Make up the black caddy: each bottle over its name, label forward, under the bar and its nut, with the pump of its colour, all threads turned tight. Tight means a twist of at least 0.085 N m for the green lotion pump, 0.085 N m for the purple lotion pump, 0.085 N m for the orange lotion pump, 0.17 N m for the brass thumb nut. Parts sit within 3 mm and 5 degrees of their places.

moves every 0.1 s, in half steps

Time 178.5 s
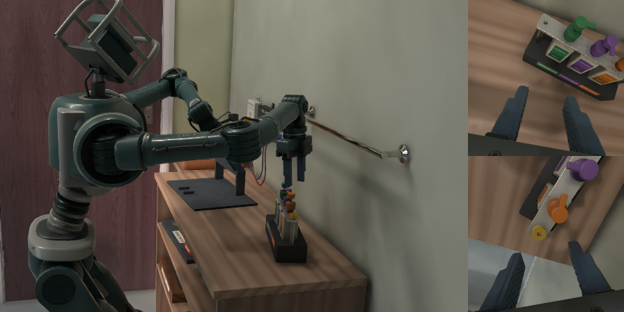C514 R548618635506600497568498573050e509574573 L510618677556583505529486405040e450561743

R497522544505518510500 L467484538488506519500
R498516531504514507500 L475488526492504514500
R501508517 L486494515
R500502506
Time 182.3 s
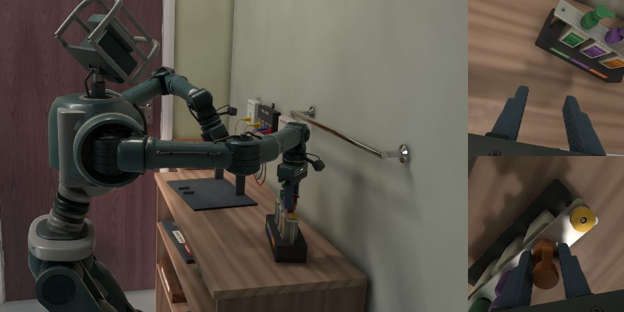C514 R548638643499600499444499417028e509583579 L504615683547588498527483405040e441562750

R499500499497608500500
R499500499497608500500
R499500499497608503500
R499500499497608503500
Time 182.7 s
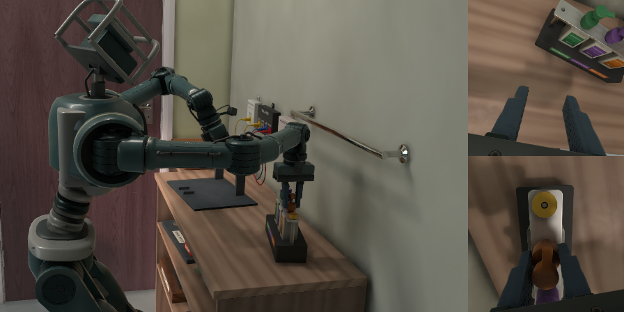C514 R548638643499600499401499484028e509583579 L504615683547588498527483405040e441562750

R499500499499600501500
R497500500499562501500
hold
hold
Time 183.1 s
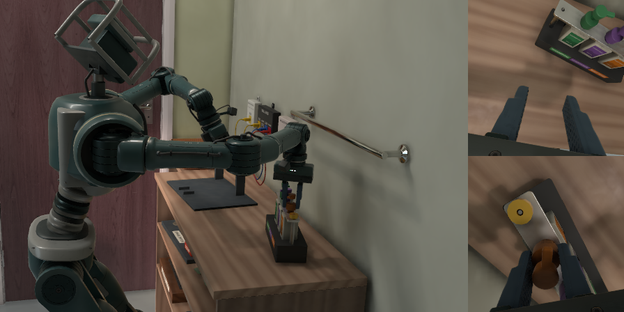C514 R548638643499600499402499522028e509584579 L504615683547588498527483405040e441562750

hold
R497498500500500503535
R497496500500494503500
R500496500499468501500
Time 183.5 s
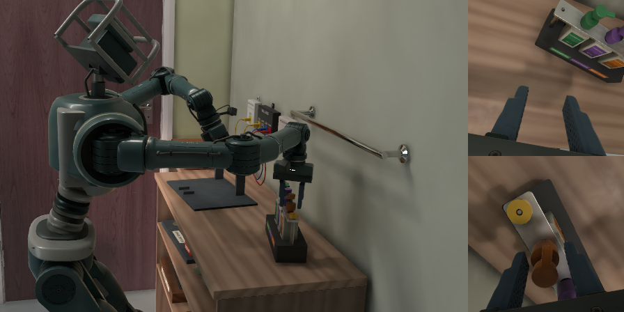C514 R548637643498600499401499517046e509583579 L504615683547588498527483405040e441562750

R501496499499438501500
R501496499500414500500
R500496500500400500500
R500498500500394500500
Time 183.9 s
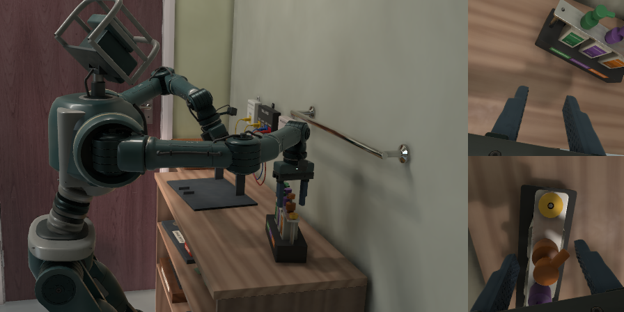C514 R548636642499600498412498452063e509583580 L504615683547588498527483405040e441562750

R500498500500396500500
R500500500500396500500
R500500500499396501500
R500500500499396501500
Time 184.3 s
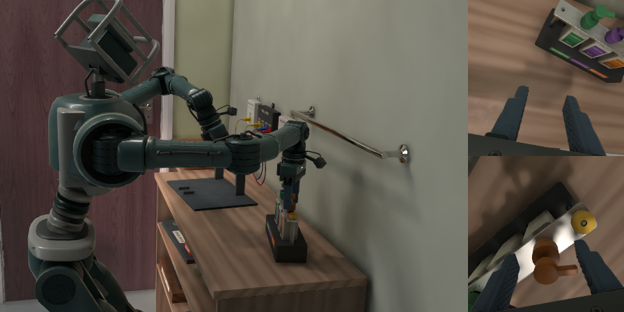C514 R548636642499600497472497404063e509583580 L504615683547588498527483405040e441562750

R501500501501396501500
R501500501501396501500
R500500500500396500500
R500500500500396500500
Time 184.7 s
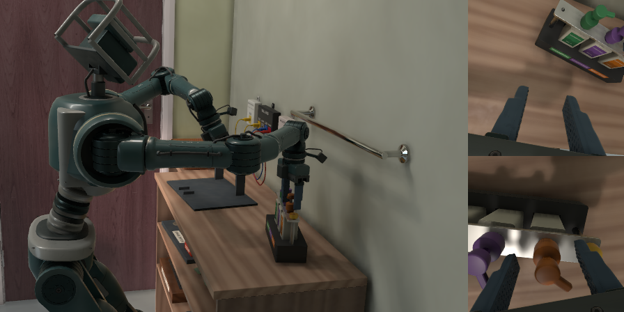C514 R548636643500600498548498412063e509583580 L504615683547588498527483405040e441562750

R501500499500396500500
R500500500500396500500
R500500500500396500500
R500500500501396501500
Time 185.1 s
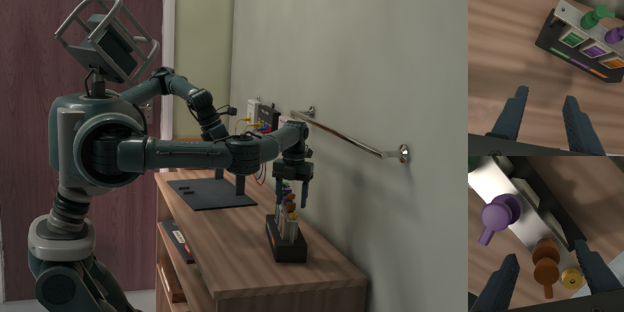C514 R548636643501600499596499472063e509583579 L504615683547588498527483405040e441562750

R500500500501396501500
R500500500500396500500
R499500501500398500500
R499500501499396501500
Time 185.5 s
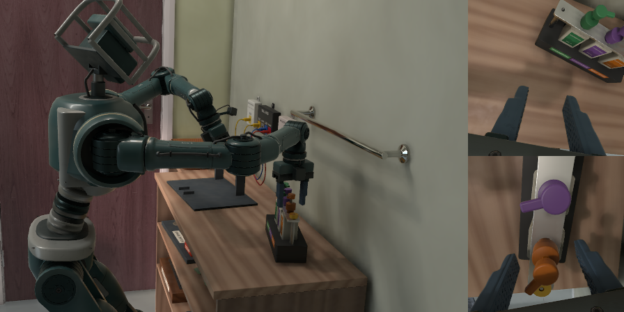C514 R548636643500600500588500548063e509583578 L504615683547588498527483405040e441562750

R500500500499396501500
R500500500500396500500
R500500500500398500500
R500500500500396500500
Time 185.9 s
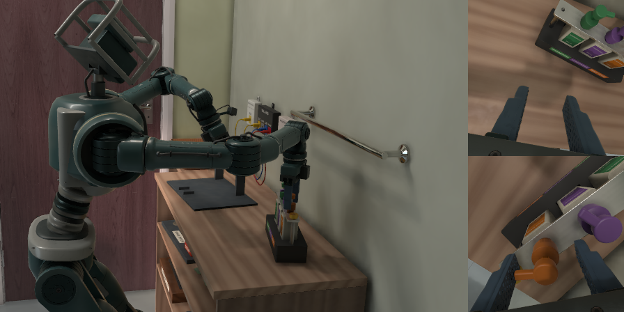C514 R548636643499600500528501596063e509584579 L504615683547588498527483405040e441562750

R500500500501396501500
R500500500501396501500
R500500500500400500481
R500500500500406500500
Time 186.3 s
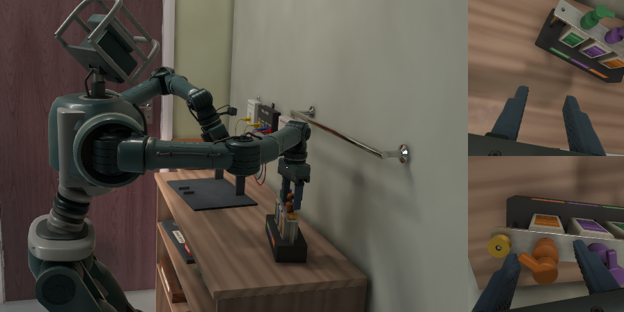C514 R548636643498600500453499588056e509584579 L504615683547588498527483405040e441562750

R500502500500420500463
R500506500500448500500
R500508500500476500500
R500506500500502500500
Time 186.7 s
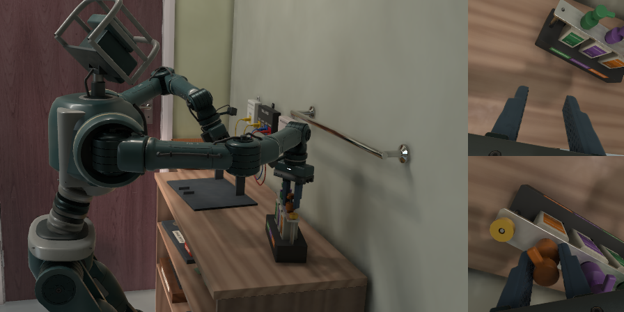C514 R548637643498600500428499569028e509584579 L504615683547588498527483405040e441562750

R500504500500526500500
R500504500500560500500
R500506500500592500500
R500506500500606500500
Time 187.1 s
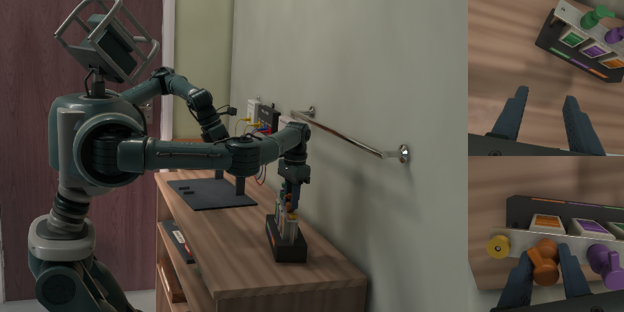C514 R548637643498600500470499595028e509584579 L504615683547588498527483405040e441562750

R500506500500608500500
R500506500500608500500
R500506500500610500500e500494500 Le499500501
R500506500500610500500
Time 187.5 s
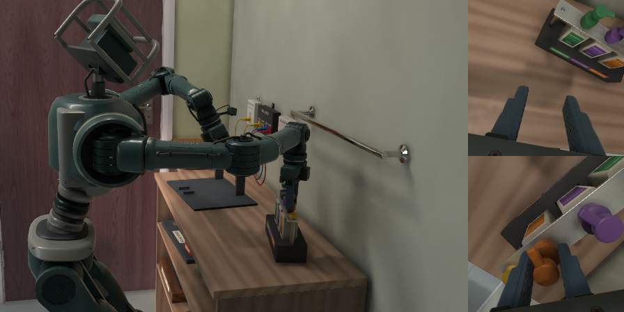C514 R548637643499600500549500587028e509584579 L504615683547588498527483405040e441562750

R500506500500608500500
R500506500500608500500
R500506500500610500500
R500506500500608500500
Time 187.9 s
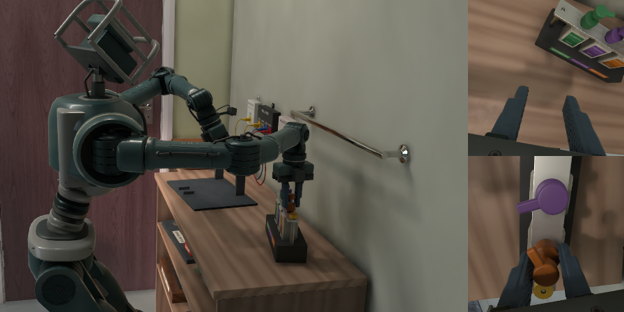C514 R548637643500600500597500526028e509583578 L504615683547588498528483405040e441562750

R500506500497610500500
R501506501499610501500
R500506500500608500500
R501506499499610499500
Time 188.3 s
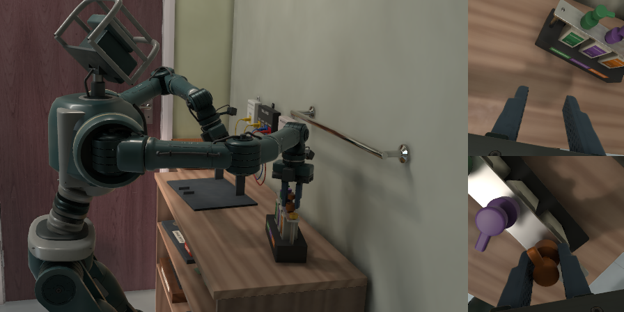C514 R548637643500600499585499448028e509583579 L504615683547588498527483405040e441562750

R501506499499610499500
R501506499500610500500
R501506499500610500500
R501506499499610501500
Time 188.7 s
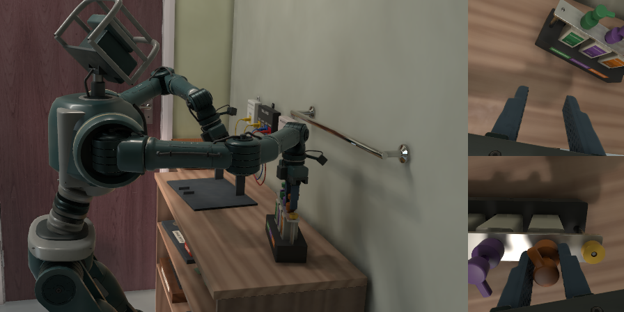C514 R548637643500600498521498402028e509584579 L504615683547588498527483405040e441562750

R500506497499608501500
R499506499499610499500
R500506497499610499500
R500506497499610501500
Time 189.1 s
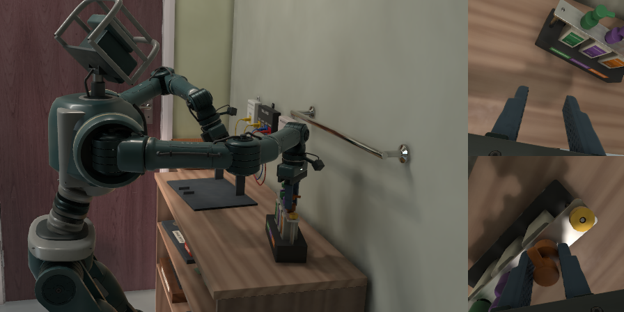C514 R548638643499600498444498417028e509584580 L504615683547588498527483405040e441562750

R500506500499608501500
R499506499499610499500
R499506499500608500500
R499506499499610501500
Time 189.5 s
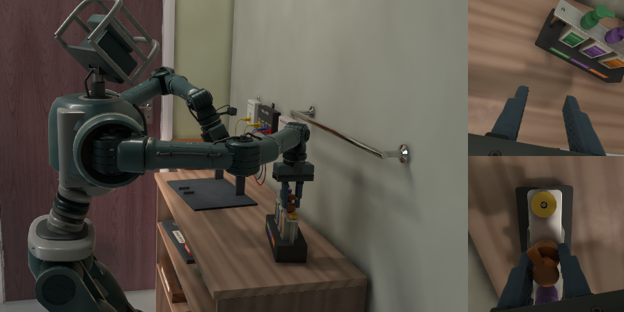C514 R548638643499600499401498483028e509584580 L504615683547588498527483405040e441562750

R499506499499602501500
R499506499500564500500
R499506499500524500500
hold
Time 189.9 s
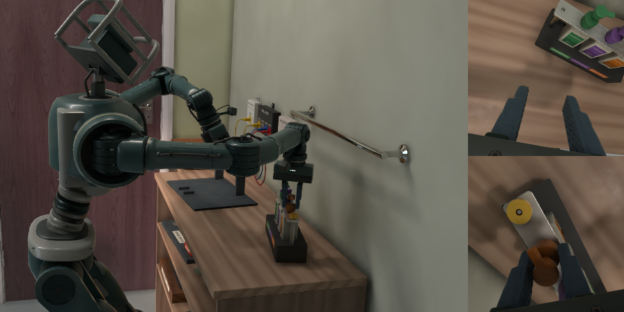C514 R548638643499600499402499521028e509584580 L504615683547588498527483405040e441562750

R499506499499502501500
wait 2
R499504499499500501535
R499502499499494501500
R499500499500468500500
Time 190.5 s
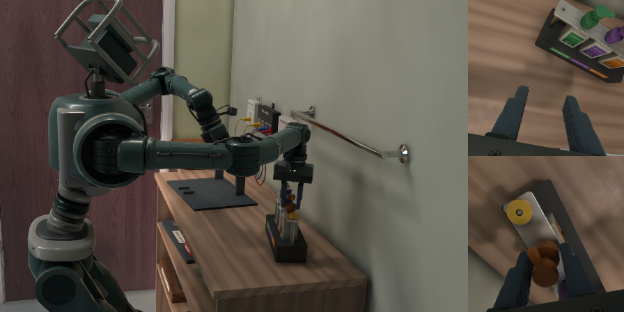C514 R548638643498600498402498519037e509584580 L504615683547588498527483405040e441562750

R500496500500440500500
R500496500500416500500
R500496500501400501500
R501498499501392501500
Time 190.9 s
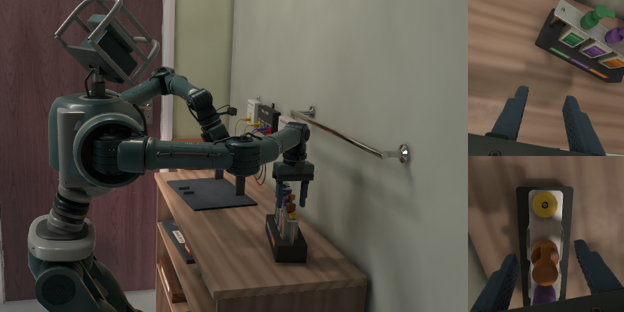C514 R548637643498600498408498461063e509584580 L504615683547588498527483405040e441562750

R501498499501394501500
R500500500500394500500
R499500501500392500500
R499500501501392501500
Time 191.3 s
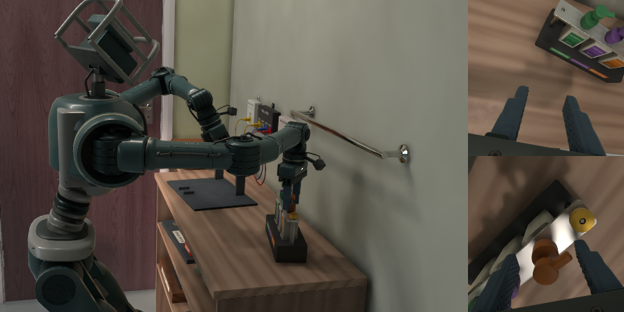C514 R548637643498600498465498406063e509584580 L504615683547588498527483405040e441562750

R500500500501392501500
R501500499503394500500
R500500500503394500500
R500500500500394500500
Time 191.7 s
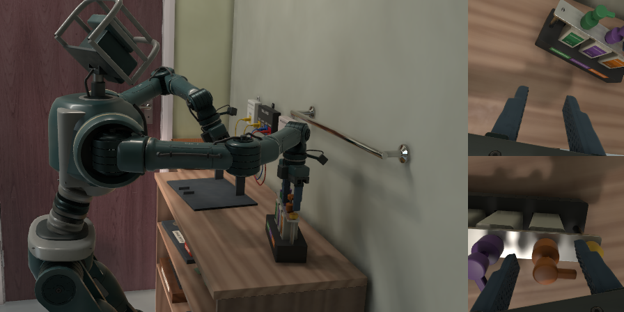C514 R548637643499600499544500410063e509584579 L504615683547588498527483405040e441562750

R501500501500396500494
R501500501501406501500
R500502500501420501477
R499506499500448500500
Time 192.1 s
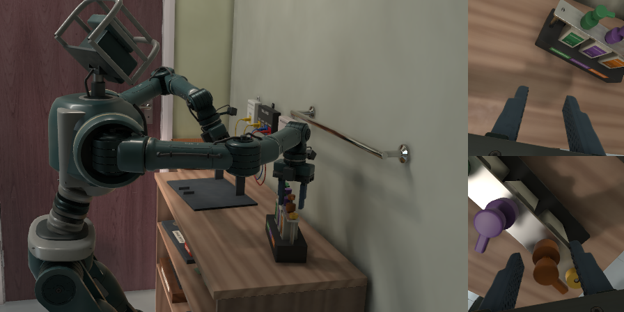C514 R548637643498600499592501460048e509584580 L504615683547588498527483405040e441562750

R500508500500474500500
R500506500500490500500
hold
hold
